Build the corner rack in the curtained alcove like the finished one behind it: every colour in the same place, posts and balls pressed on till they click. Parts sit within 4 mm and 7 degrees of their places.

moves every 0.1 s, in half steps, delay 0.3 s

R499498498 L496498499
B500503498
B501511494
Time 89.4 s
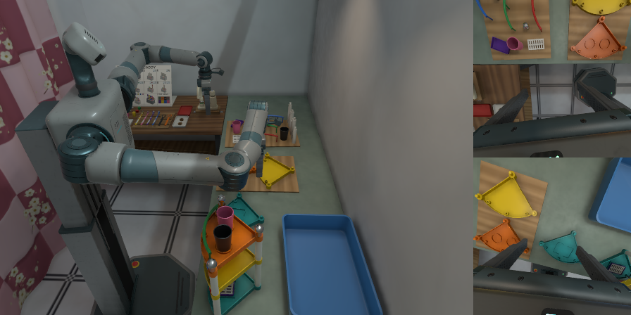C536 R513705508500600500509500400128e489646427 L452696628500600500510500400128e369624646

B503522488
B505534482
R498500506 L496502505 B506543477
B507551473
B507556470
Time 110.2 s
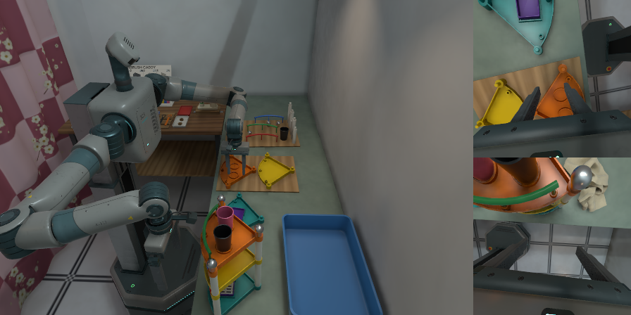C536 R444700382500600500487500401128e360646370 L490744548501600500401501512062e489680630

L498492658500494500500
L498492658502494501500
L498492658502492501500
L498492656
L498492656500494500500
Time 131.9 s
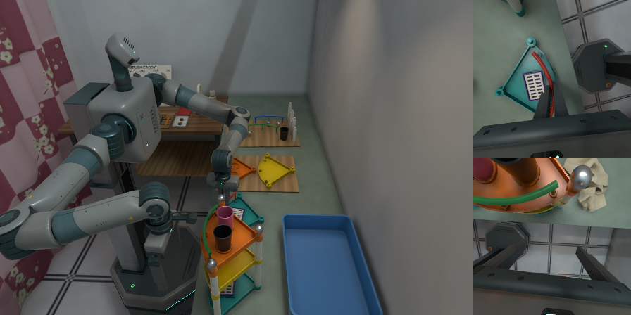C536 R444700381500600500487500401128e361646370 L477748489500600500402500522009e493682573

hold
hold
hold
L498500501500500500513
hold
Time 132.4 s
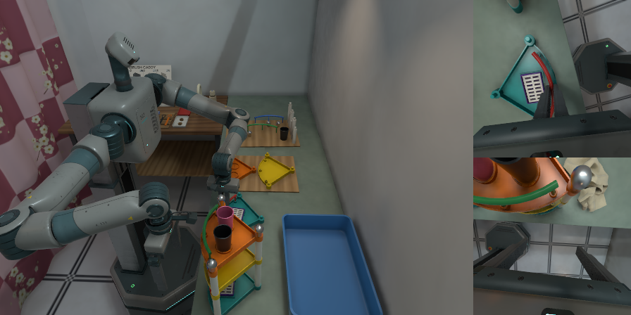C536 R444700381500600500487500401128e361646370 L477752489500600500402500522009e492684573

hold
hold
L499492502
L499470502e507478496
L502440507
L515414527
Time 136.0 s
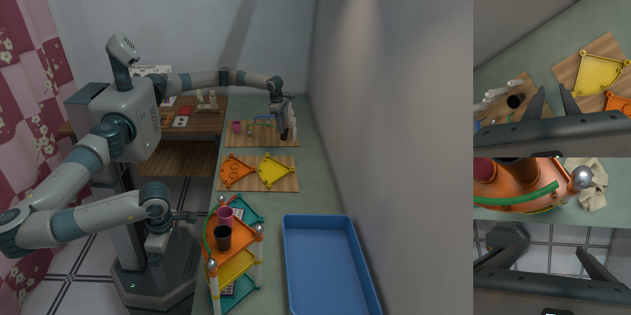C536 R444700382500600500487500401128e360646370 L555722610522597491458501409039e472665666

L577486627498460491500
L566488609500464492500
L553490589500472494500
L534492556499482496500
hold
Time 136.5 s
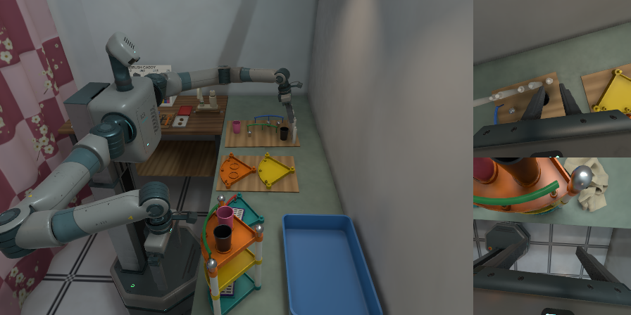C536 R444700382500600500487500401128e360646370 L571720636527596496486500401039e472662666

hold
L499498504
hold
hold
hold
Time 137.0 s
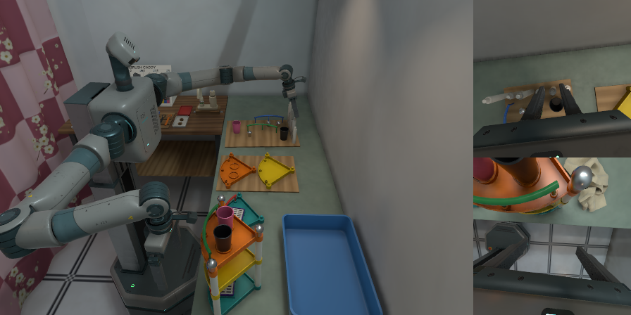C536 R444700382500600500487500401128e360646370 L578719647530595499499499400039e474661664

hold
L498498499
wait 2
L498518499
L498540501
L498560501
L499568502
L498572501501500498500
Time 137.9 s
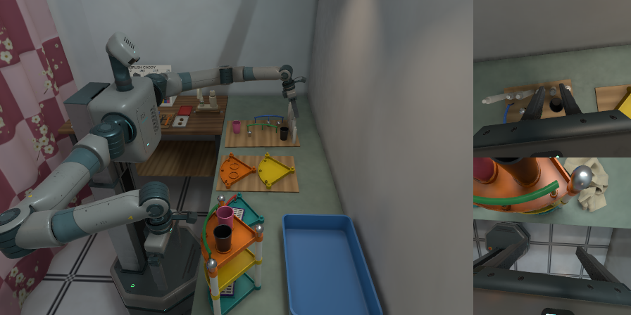C536 R444700382500600500487500401128e360646370 L578720647530595499499500400039e474662664

L498572499
L498568499
L498560499e505522489
L498542501
hold
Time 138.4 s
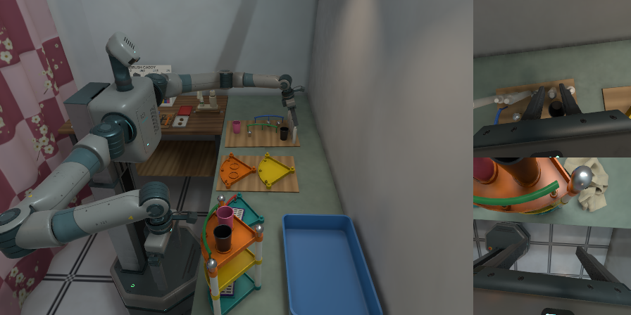C536 R444700382500600500487500401128e360646370 L579733647531595500499500400039e474668663

hold
hold
hold
L498498499500500500461
hold
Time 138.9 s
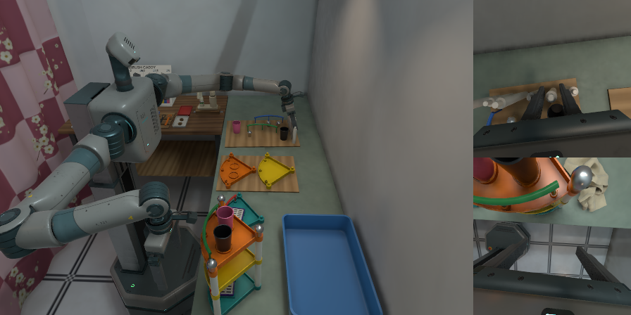C536 R444700382500600500487500401128e360646370 L578740647531595500499500400039e474671663

hold
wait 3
L498472501
L498442499
L497402495
L493376488
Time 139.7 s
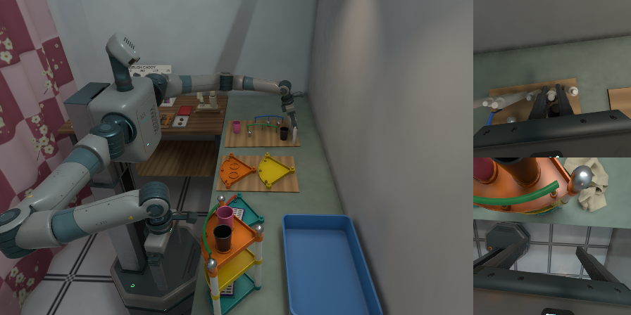C536 R444700382500600500487500401128e360646370 L579740647531595500499500400021e474671662

L486364469
L479366452
L470382425e509452498
L464402404499504502500
L457426385499506502500
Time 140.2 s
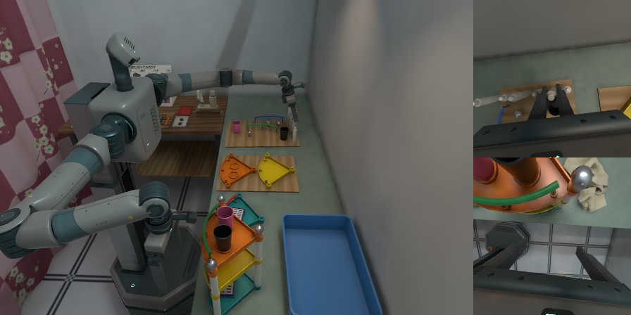C536 R444700382500600500487500401128e360646370 L578723646531595500499500400021e474664664

L452448373
L449470366500506500500
L449486362500506500500
L449498362e527504464
L449504360498506501500e531506457
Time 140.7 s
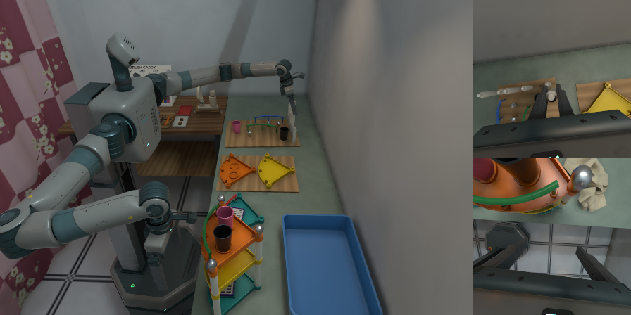C536 R444700382500600500487500401128e360646370 L571705627531595499497500400021e475657664

L449506362498506501500e535504450
L447506360498506501500e537508444
L447508361500506500500
L447508361500506500500
L449508362500506500500
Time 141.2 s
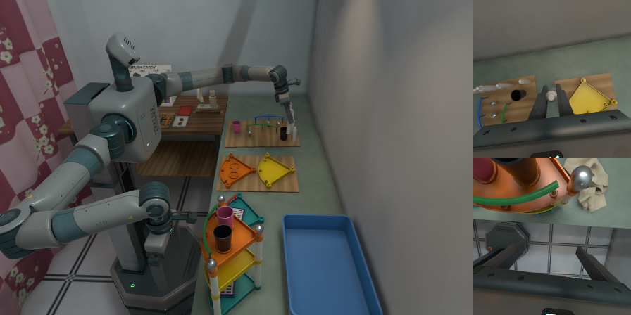C536 R444700382500600500487500401128e360646370 L562704599531595498494500400021e480658657

L449508362
L449508362498506501500e542506412
L447508361498506501500
L447508361
L447508361500506500500
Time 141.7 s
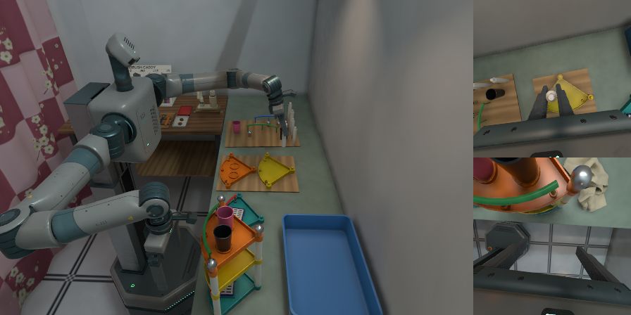C536 R444700381500600500487500401128e360646370 L552705572531595498490501401021e488660644

L449508362500506500500
L449508362500506500500
L448508364498506499500
L447508361e520500383
L446508363498506499500e515500377
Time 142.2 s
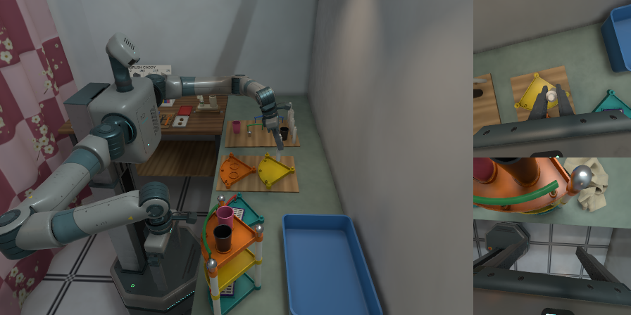C536 R444700381500600500487500401128e360646370 L543707544530595496486500401021e495661625

L449508362
L448510364498506499500
L448516364498506499500
L448524364498508499500
L449534368
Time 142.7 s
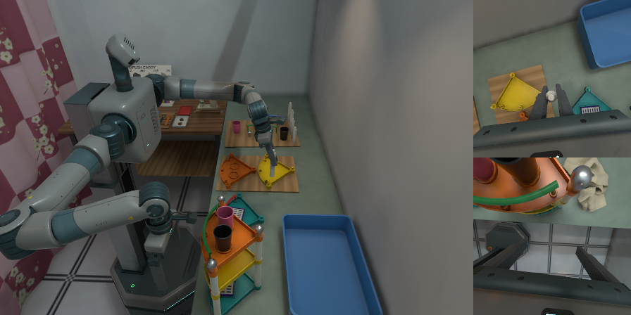C536 R444700381500600500487500401128e360646370 L533709516530595495483500401021e499662602

L454552378500506500500e479522381
L458570394e475532395
L472578425e477538429
L481576459e483540460
L492552485e490530485
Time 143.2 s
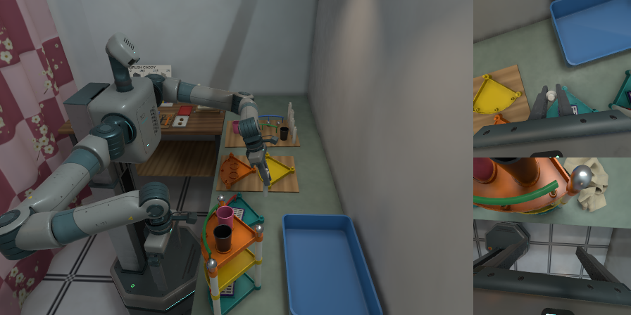C536 R444700381500600500487500401128e361646370 L524715489530595494479500402021e498665577

L496528499498500499500
hold
hold
hold
hold
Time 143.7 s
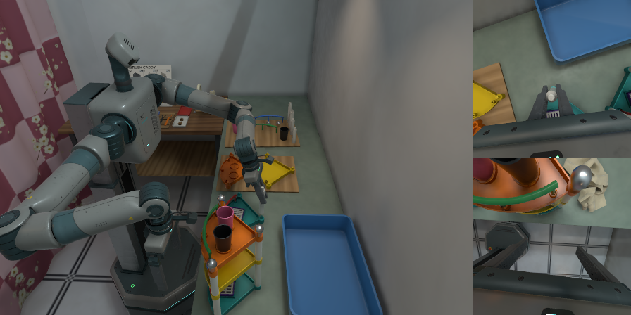C536 R444700381500600500487500401128e361646370 L520728479530595493478500402021e495672569

hold
hold
L499496504
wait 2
L497510503
L499524504
L498534506
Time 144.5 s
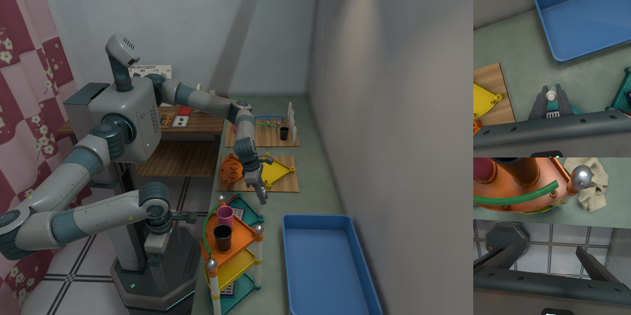C536 R444700381500600500487500401128e361646370 L520729479530595493478500402021e495672569

L499534504
L497530503
L497528503
L498528501
L498532501
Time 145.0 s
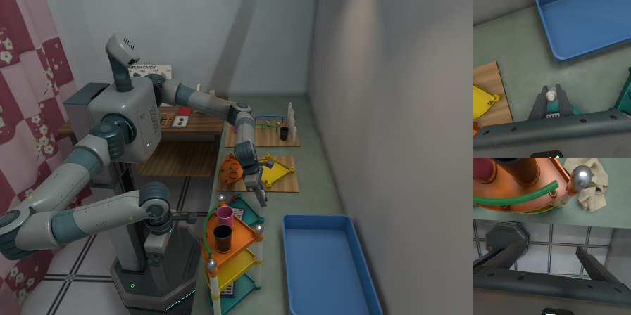C536 R444700381500600500487500401128e361646370 L520734480530595493478500402021e494674569

L498536501
L497540503
hold
hold
L499530504
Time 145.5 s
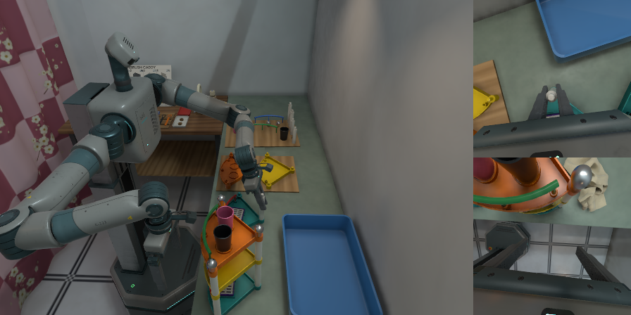C536 R443699382500600500487500401128e361646370 L520737480530595493478500402021e493677569

L499518504
L499508504
L499500504
L499498504
hold
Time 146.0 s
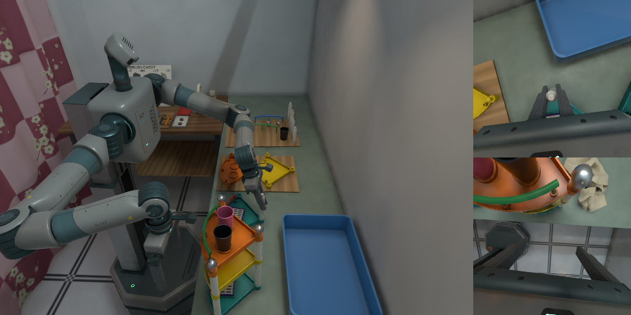C536 R444700382500600500487500401128e361646370 L520737480530595493478500402021e493678569

hold
hold
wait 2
L498498501500500500513
hold
hold
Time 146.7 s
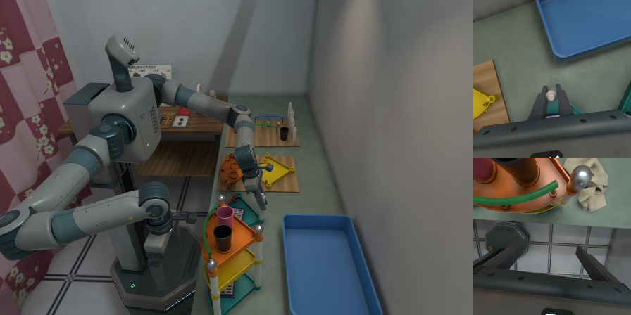C536 R444700381500600500487500401128e361646370 L520737480530595493478500402021e493678570

hold
L498482501
L499458502e506472495
L499422502e510454495
L499390504e514434496
L505380520
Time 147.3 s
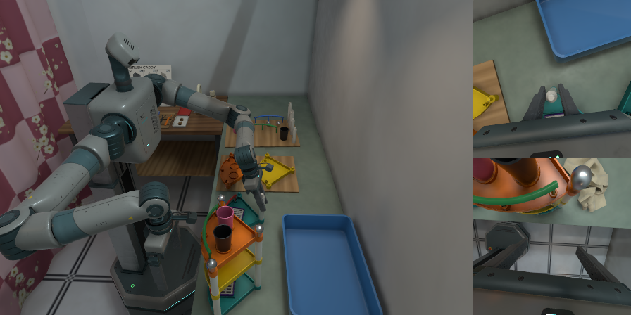C536 R444700381500600500487500401128e361646370 L520737480530595493478500402034e493678569

L512392551
L524420588
L534450618500496500500
L540474635500496500503
L542488641500494500500e511494626
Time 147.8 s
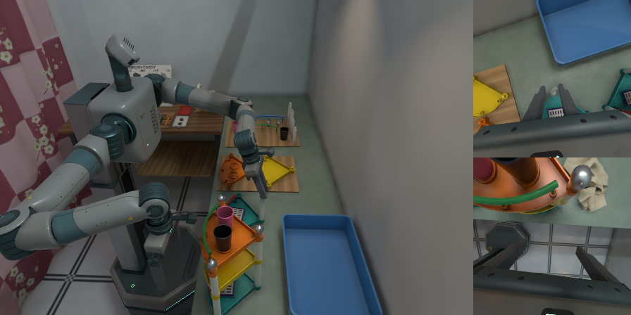C536 R444700381500600500487500401128e361646370 L521719482530595493478500402034e496667571

L541496643502494501500
L541498643502494501500
L541500643
L541502643500494500500
L541504643
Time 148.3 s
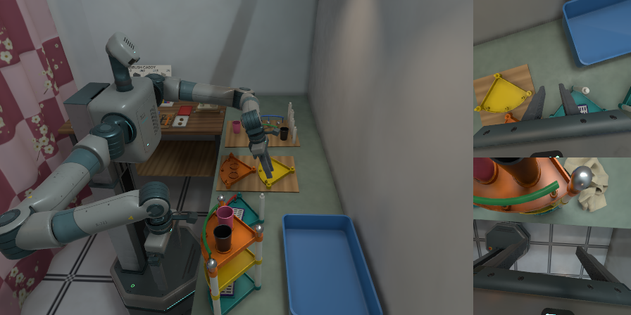C536 R444700382500600500487500401128e360646370 L529713507531595494481500402037e499664594

L541506643500494500500
L541504643e470500616
L541504643500496500500e467494611
L541502643500496500500
L541504645
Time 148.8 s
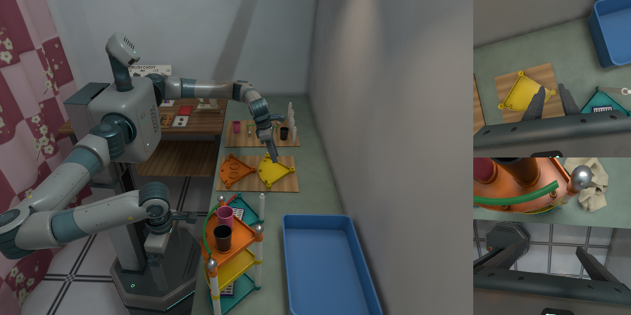C536 R444700382500600500487500401128e360646370 L537713534531595495484500401037e496666619

L541502643500496500500
L541504645502496501500
L541504643
L541504643500496500500e454492578
L541504643500496500500e453492574
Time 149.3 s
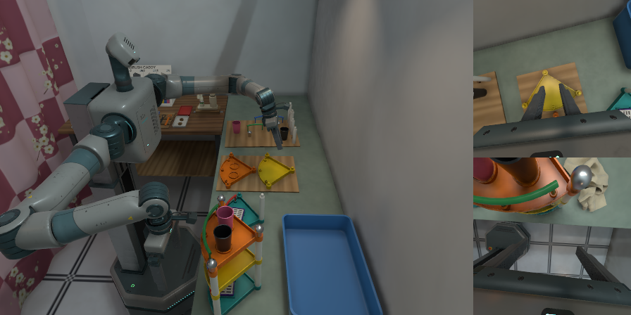C536 R444700381500600500487500401128e360646370 L545714562531595495486499401037e489665641

L541504643501494498500e456492566
L541504643501494498500e457490560
L541504643501494498500
L543502646500494500500
L541504645500494500500
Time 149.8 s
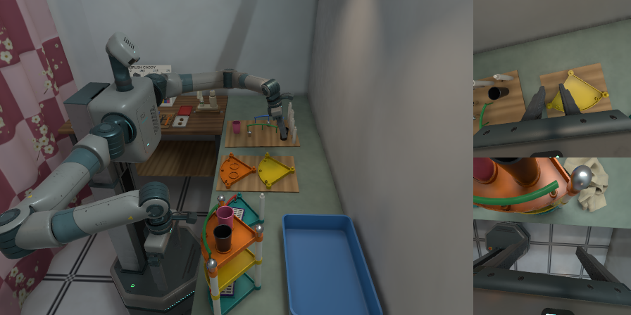C536 R444700382500600500487500401128e360646370 L554715590530595496489500401037e479664657

L541504643500494500500
L541504643
L541504643502494499500
L541504643
L541504643502494499500e493488508
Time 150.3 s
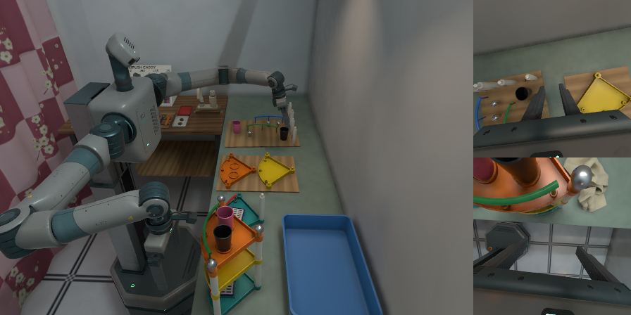C536 R444700382500600500487500401128e360646370 L562716618530595497493499400037e471662667

L541504643
L542502641501494498500
L542502641
L537502630501494498500
L531502609
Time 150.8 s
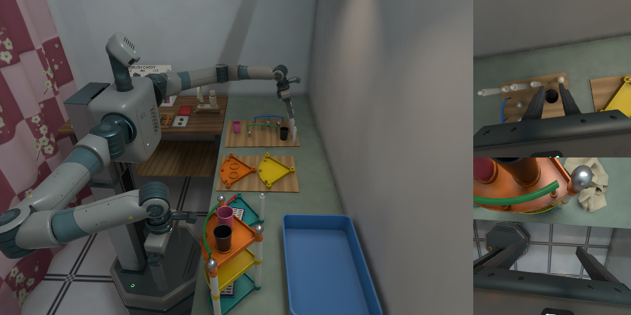C536 R444700382500600500487500401128e360646370 L571718646530595499496500400037e469661670

L521500577
L512500543
L505498518
hold
hold
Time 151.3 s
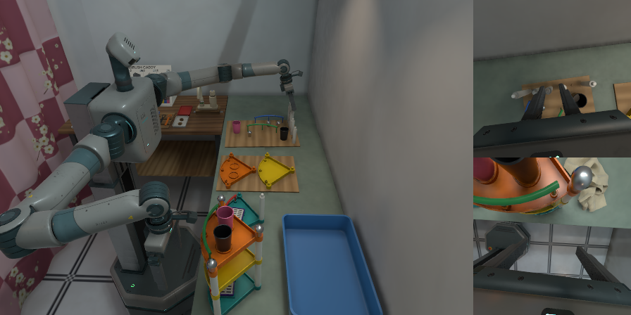C536 R444700382500600500487500401128e360646370 L578719670530595499499499400037e472660667

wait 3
L496498499
hold
L496498499
hold
hold
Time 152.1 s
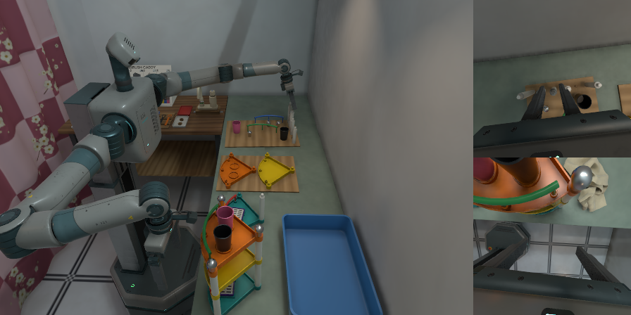C536 R444700382500600500487500401128e360646370 L579719673531595500499500400037e473659666

L498518499
L498540499
L496560499
L498568499
L498572501
L498572501
L498568501
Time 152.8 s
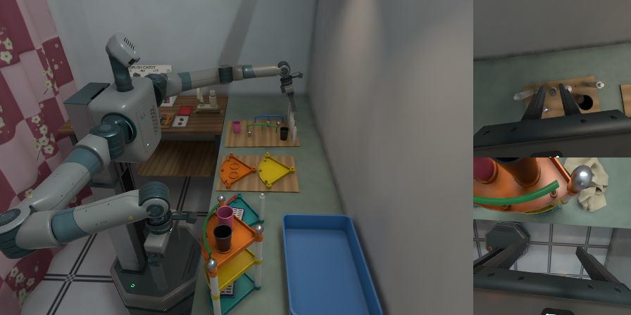C536 R444700382500600500487500401128e360646370 L579723672531595500499500400037e473662665

L496562499
L496542499
hold
L498506501
Le508494494
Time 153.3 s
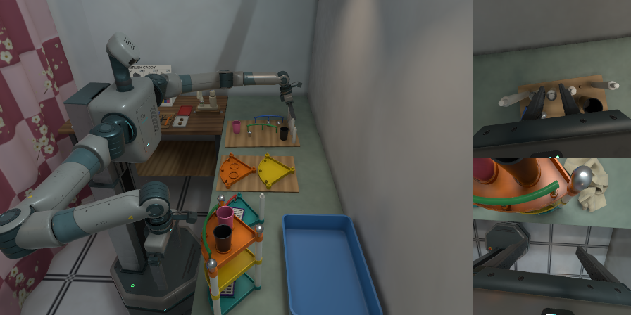C536 R444700382500600500487500401128e360646370 L579737672531595500499500400037e473668664

L498498501500500500463
hold
hold
hold
hold
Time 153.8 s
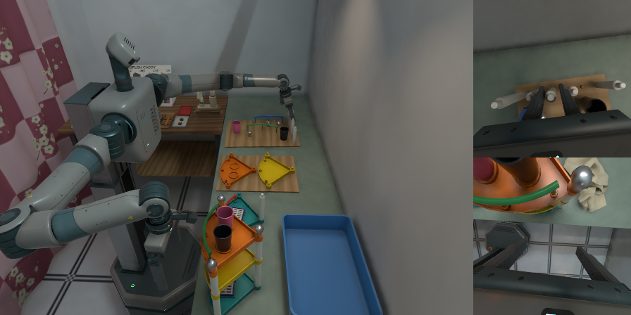C536 R444700382500600500487500401128e360646370 L579741672531595500499500400035e473669663

hold
L498470499
L497440497
L495400494
L489374486
L480362469
L470366447
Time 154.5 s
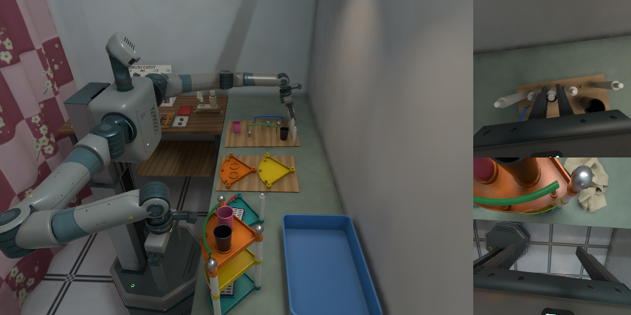C536 R444700382500600500487500401128e360646370 L579737672531595500499500400021e473668664

L456384423e474456532
L445406403
L433436387499498502500
L428460377
L426482370
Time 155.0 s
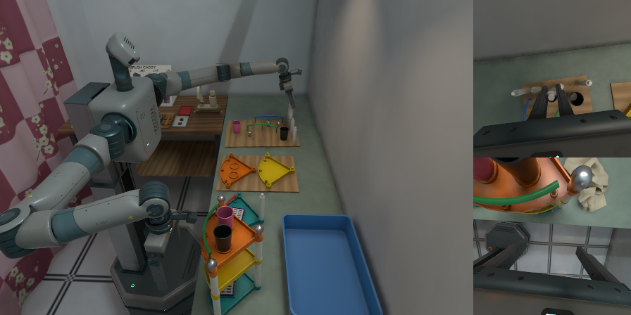C536 R444700382500600500487500401128e360646370 L575713665531595500499500400021e469658670

L424498367
L423508365498500501500e500506500
L423514363
L423516363498498501500
L423518363
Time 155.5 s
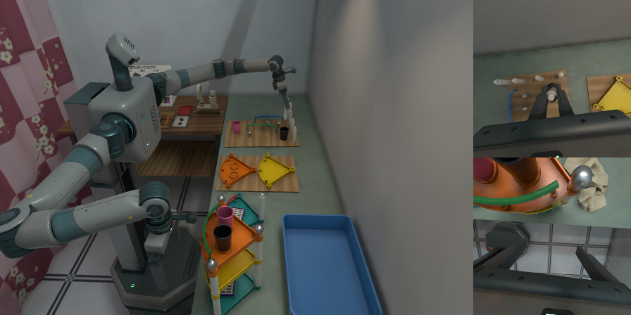C536 R444700382500600500487500401128e360645370 L563704642531595501500501400021e465656675

L425518365
L425518365
L424516367e540516457
L424516367e547514447
L424516367e551514440
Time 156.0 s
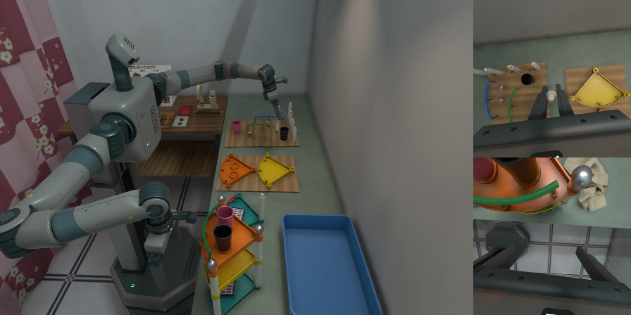C536 R444700382500600500487500401128e360646370 L548707615531595501501501400021e467659672

L424516367499498502500e556516431
L426516368e558518421
L426514368
L426514368
L424514369
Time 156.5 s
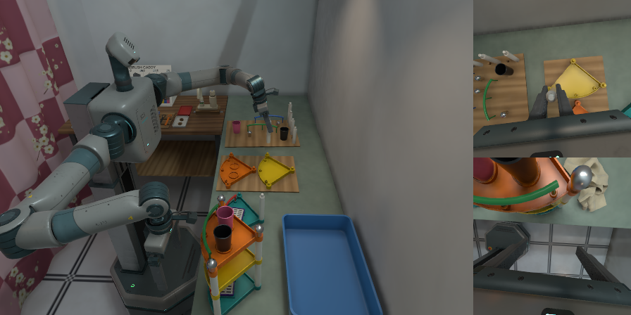C536 R444700382500600500487500401128e360646370 L534711589531595501502500400021e475662663

L424514369498498499500e558508388
L424516369e557490385
L426516368e555474376
L426518370e550468371
L426518370e545462367
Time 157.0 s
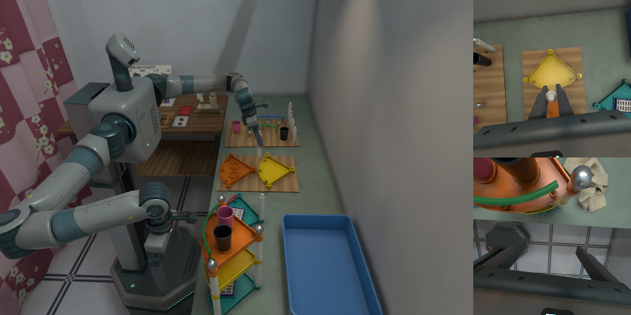C536 R444700381500600500487500401128e360646370 L520714562531595501503501400021e487666644

L427522372e537466359
L426530374500498500500e530486357
L430540382
L445552409
L465556442
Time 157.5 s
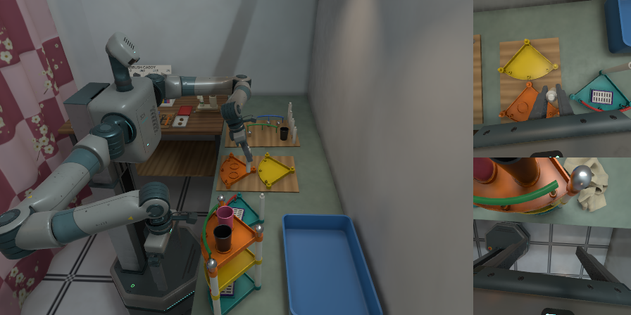C536 R444700381500600500487500401128e360646370 L506718536531595501503500400021e497659619

L483544474
hold
hold
hold
hold
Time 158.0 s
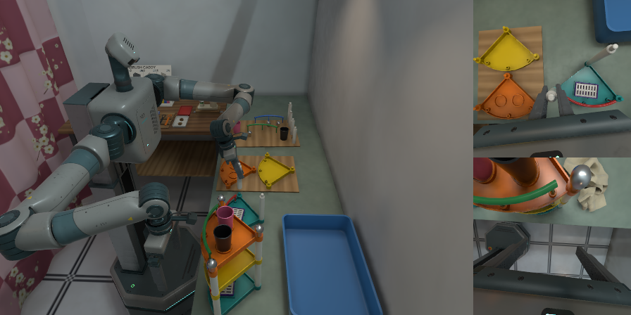C536 R444700381500600500487500401128e361646370 L496727518531595502505501400021e499664599

hold
L498498501
hold
L499498504
hold
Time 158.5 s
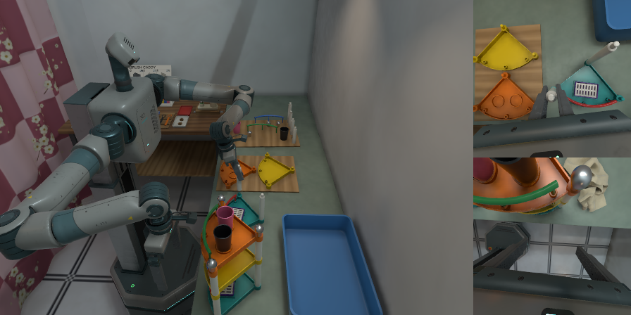C536 R444700381500600500487500401128e361646370 L496728518531595502504501400021e499665598

L499498504
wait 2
L497512503
L497526503499500502500
L497534503
L497534503
L497530503
L497530503
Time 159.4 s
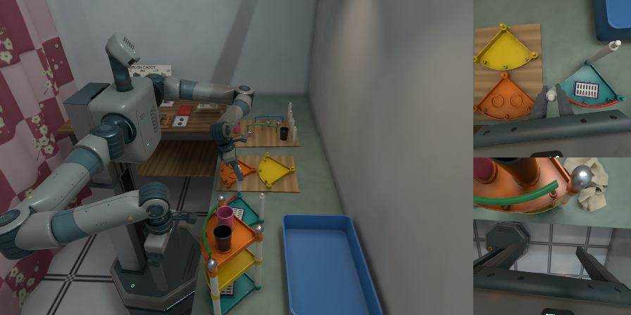C536 R444700381500600500487500401128e361646370 L496730518531595502504501400021e499666599

L499530502
L499534502
L498534501e496518499
L497538503e496520501
L498542501500500500500e496520499
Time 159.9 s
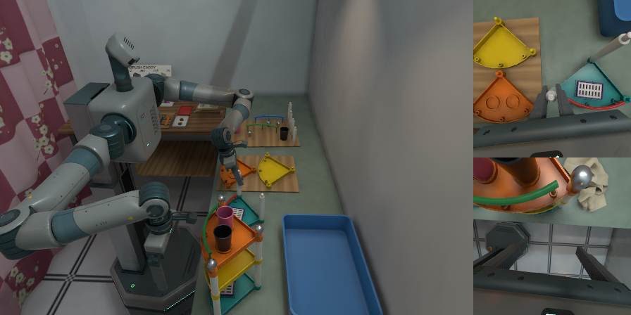C536 R444700381500600500487500401128e361646370 L496737518530595502504501400021e498671599

L499540502
L499530504
L497518503
L497508503
L497498503
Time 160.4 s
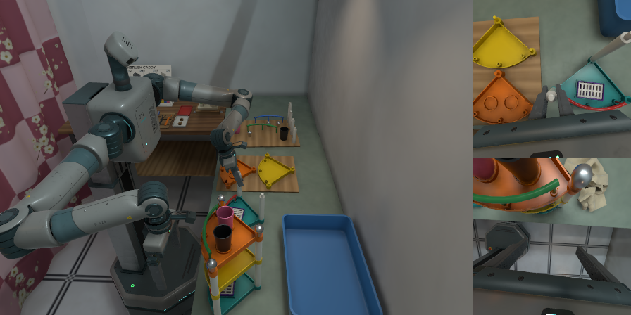C536 R443700382500600500487500401128e361646370 L496738518531595501505500400021e498671599

hold
hold
L498496501
hold
hold
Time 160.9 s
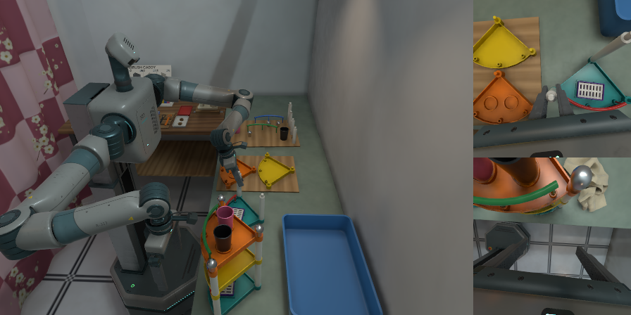C536 R444700381500600500487500401128e361646370 L496738518531595501505500400021e498671599

hold
hold
L497498503500500500513
hold
hold
hold
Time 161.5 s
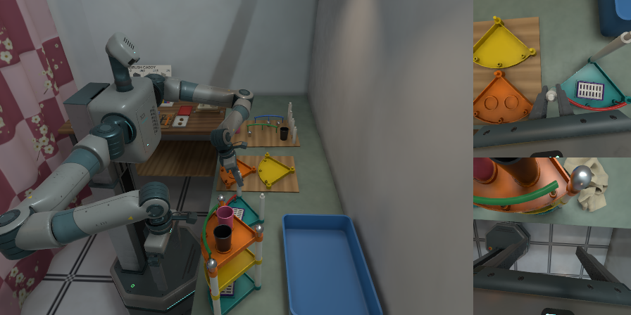C536 R444700381500600500487500401128e361646370 L496738518531595502505500400021e498671599

L499484502
L500456500
L500420500
L498386499e514408496
L506378521e512384516
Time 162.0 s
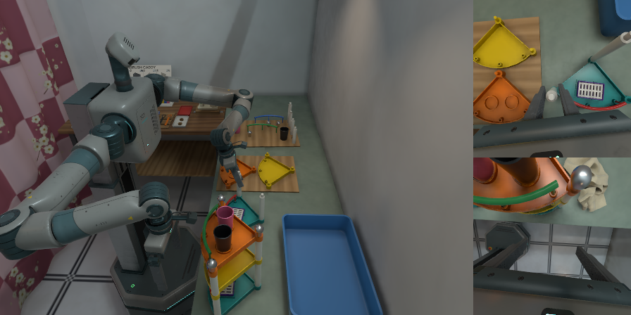C536 R444700381500600500487500401128e361646370 L496737518531595502505500400034e498670599

L522390554e507388556
L540422593500500500500
L554454620499500496500
L561474634500500494503
L563488639500502494500
